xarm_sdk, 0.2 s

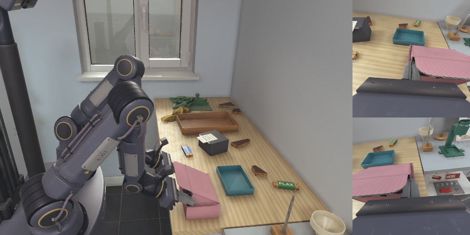R 485 -99 83, 86 -5 -50, -6 -100 -2, 1. L 493 64 83, 86 -4 -51, -4 -100 1, 1. Base. Camera 287 -776 736, 18 89 -42, 98 -18 3
right.set_servo_cartesian([484.6, -99.3, 83.1, -178.0, -59.9, -5.5])
right.set_gripper_position(6)
left.set_servo_cartesian([493.0, 64.1, 82.8, 178.5, -59.5, -1.1])
left.set_gripper_position(7)
base.move(0.0, 0.0, 0.0)

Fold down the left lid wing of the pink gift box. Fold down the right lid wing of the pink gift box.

right.set_servo_cartesian([484.2, -99.7, 82.3, -178.4, -59.4, -5.0])
right.set_gripper_position(0)
left.set_servo_cartesian([493.1, 64.6, 82.2, 178.5, -59.4, -1.1])
left.set_gripper_position(115)
base.move(0.1, 0.0, 0.0)
